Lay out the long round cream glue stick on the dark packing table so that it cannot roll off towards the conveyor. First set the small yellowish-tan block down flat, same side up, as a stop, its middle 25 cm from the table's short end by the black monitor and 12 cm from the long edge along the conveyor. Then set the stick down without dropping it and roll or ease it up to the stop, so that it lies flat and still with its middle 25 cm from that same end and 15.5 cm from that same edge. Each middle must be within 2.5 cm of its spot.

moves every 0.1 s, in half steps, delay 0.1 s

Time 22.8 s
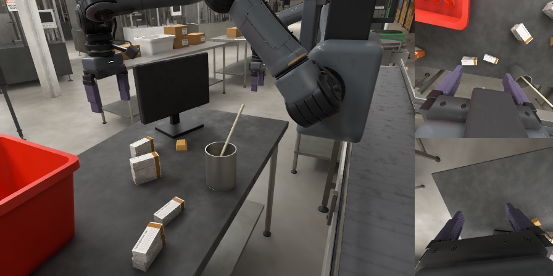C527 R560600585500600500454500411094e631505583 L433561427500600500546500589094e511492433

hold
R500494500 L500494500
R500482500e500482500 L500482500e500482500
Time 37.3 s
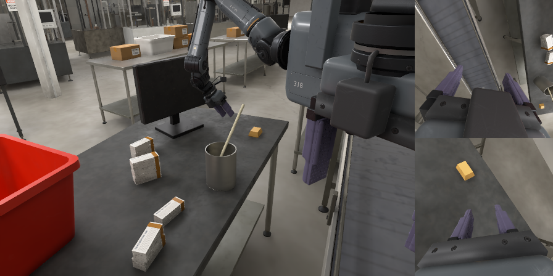C527 R520619547559580509554469422050e504490549 L534545302500600500450500586094e571475370

R474474403507518471500
R475474400508518473500
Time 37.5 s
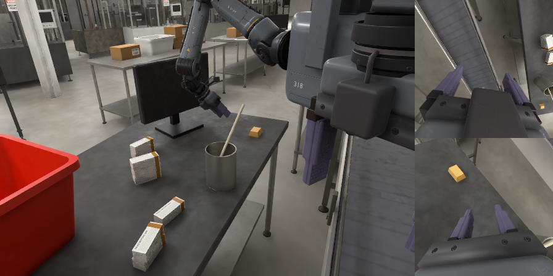C527 R516616537568573507546466418050e499493545 L534545302500600500450500586094e571476370

R477474399508518473500
R477472399509518470500
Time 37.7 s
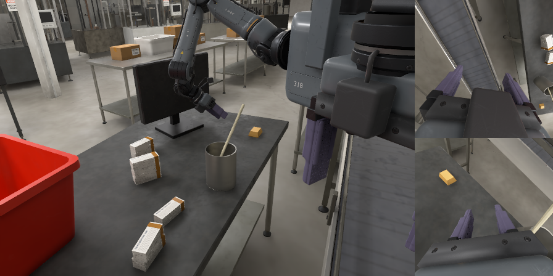C527 R513613526575566505536465414050e494497541 L534545302500600500450500586094e571475370

R477474401510516472500
R479476405509516475500
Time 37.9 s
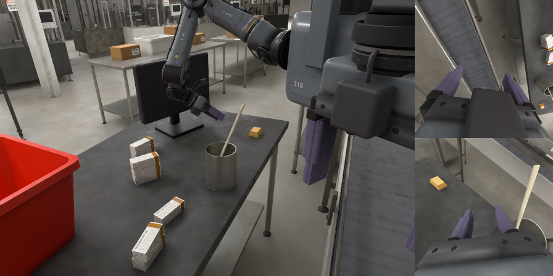C527 R510610515582557502527465410050e489500535 L534545302500600500450500586094e571475370

R491482417506516478500
R503490436503512481500
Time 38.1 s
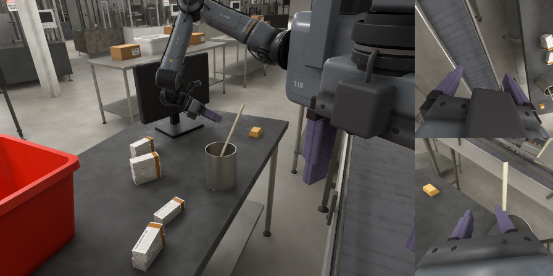C527 R508607504588548500518466408050e485504529 L534545302500600500450500586094e571475370

R517500458502508488500
R524508479502506495500
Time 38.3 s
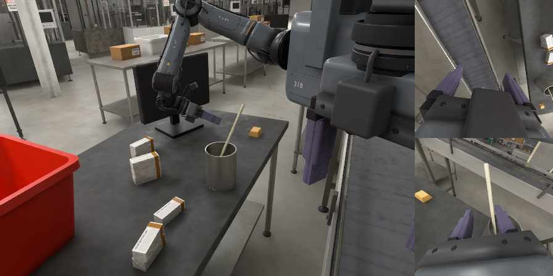C527 R508606497591542496512467406050e483507528 L534545302500600500450500586094e571475370

R523510492
R516508497
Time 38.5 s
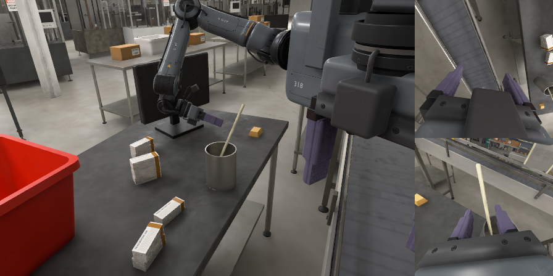C527 R511606494592540495509468406050e482510529 L534545302500600500450500586094e571475370

hold
hold
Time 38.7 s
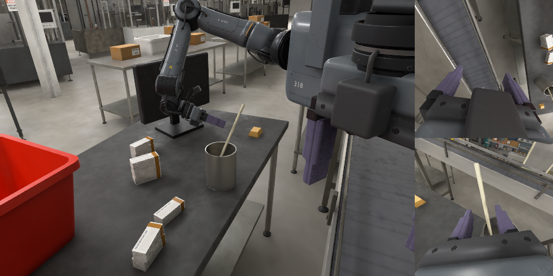C527 R513607494592539495508468406050e483511531 L534545302500600500450500587094e571475370

hold
R506504499498500501500
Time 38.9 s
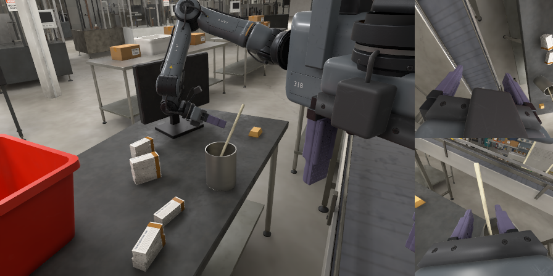C527 R513607494592539495508467406050e483511531 L534545302500600500450500586094e571475370

R514508498499500503500
R525512498
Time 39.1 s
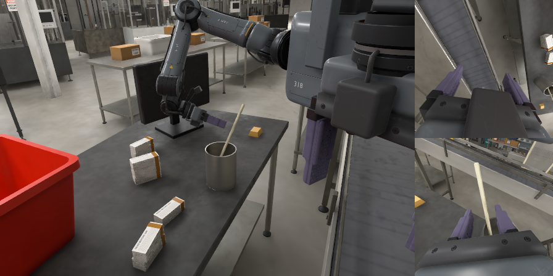C527 R513608493592540494508467406050e483511532 L534545302500600500450500586094e571475370

R531514496500502504500
R532514497e506508519
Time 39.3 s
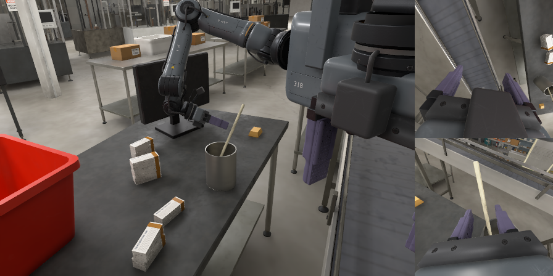C527 R516609493591541494509467406050e483513534 L534545302500600500450500586094e571475370

R528512499499500503460e503506512
R519510498500500500460
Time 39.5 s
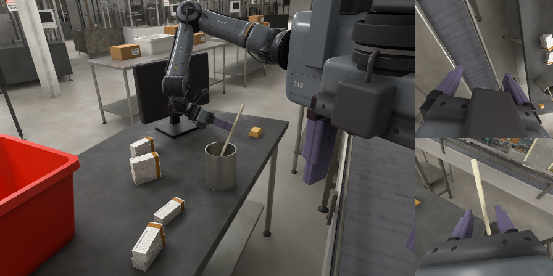C527 R520611493591542494508467406050e484514536 L534545302500600500450500586094e571475370

R513506499500500500460
hold
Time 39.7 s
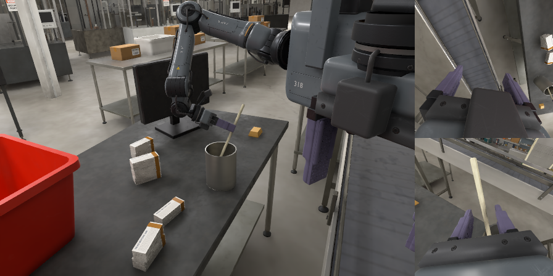C527 R522612493590542494509467406050e484515537 L534545302500600500450500586094e571475370

R502500499500500500460
hold
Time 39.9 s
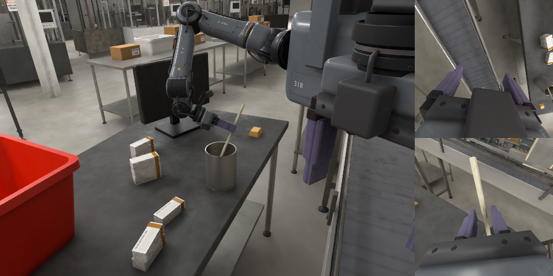C527 R523612493590542494509467406026e484515538 L534545302500600500450500586094e571475370

hold
hold
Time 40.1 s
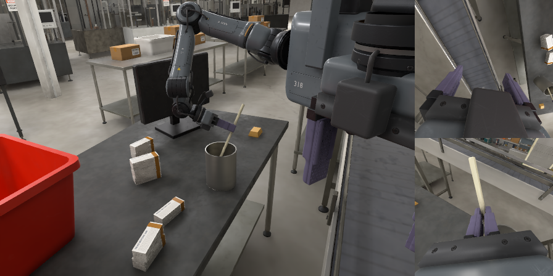C527 R523612492590542494509467406010e484515537 L534545302500600500450500586094e571475370

hold
hold
R501494502
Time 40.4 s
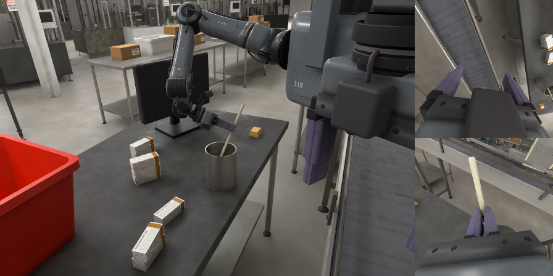C527 R523612492590542494509467406010e484515538 L534545302500600500450500586094e571475370

R505486502
R510466504
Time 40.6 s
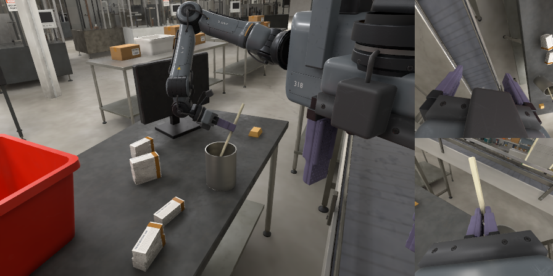C527 R523611493590542494509467406010e484515538 L534545302500600500450500586094e571475370

R517446508
R524424509
